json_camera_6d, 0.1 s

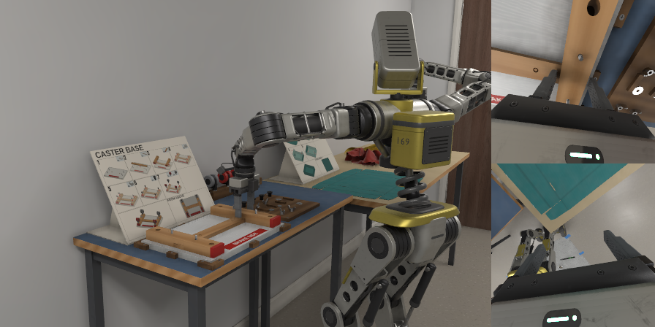R 692 -196 1975, 0 98 19, 84 -10 53, 110. L -4 159 1577, -1 98 20, 56 -16 81, 60. Base. Camera 506, 0 -98 -19
{"right": {"position": [0.692, -0.196, 1.975], "rotation": [-0.543, -0.165, 0.823, 0.839, -0.102, 0.534], "gripper": 0.110}, "left": {"position": [-0.004, 0.159, 1.577], "rotation": [-0.825, -0.117, 0.552, 0.565, -0.156, 0.810], "gripper": 0.060}, "base": [0.000, 0.000, 0.000]}

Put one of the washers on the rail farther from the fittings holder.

{"right": {"position": [0.692, -0.196, 1.975], "rotation": [-0.543, -0.165, 0.823, 0.839, -0.102, 0.534], "gripper": 0.110}, "left": {"position": [-0.004, 0.153, 1.576], "rotation": [-0.825, -0.117, 0.553, 0.565, -0.156, 0.810], "gripper": 0.060}, "base": [0.000, 0.000, 0.000]}
